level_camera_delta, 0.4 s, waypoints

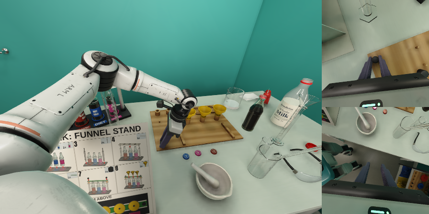R 334 332 48, -6 98 19, 95 0 31, 42. L 9 501 420, -34 94 1, 5 1 100, 25. Base. Head 36 35. Camera 528, 0 57 82, 100 0 0

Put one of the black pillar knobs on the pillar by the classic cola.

L500495500500500500488 B500500500
